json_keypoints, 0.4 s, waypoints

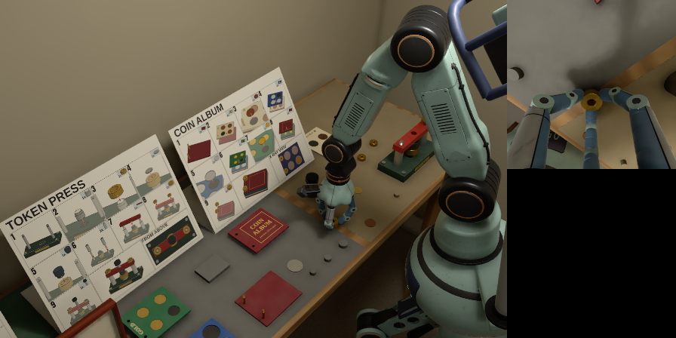R 250 -98 21, 0 0 -100, -26 -96 0, 26, tips 0 -21 146, 18 10 146, -18 10 146. Base. Camera 343 1015 1132, 8 -76 -65, -99 -10 0
{"arm": {"points": [249.8, -98.6, 140.8, 256.2, -76.3, 20.9, 244.1, -120.4, 20.7], "thumb": [0.0, -21.0, 145.6], "index": [18.2, 10.3, 145.6], "middle": [-18.1, 10.0, 145.8]}, "base": [0.0, 0.0, 0.000]}

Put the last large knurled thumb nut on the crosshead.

{"arm": {"points": [224.4, -129.2, 180.2, 226.2, -113.8, 60.2, 224.1, -145.0, 60.2], "thumb": [0.0, -9.0, 140.1], "index": [2.2, 1.4, 137.2], "middle": [-2.1, 1.4, 137.3]}, "base": [0.0, 0.4, 0.000]}
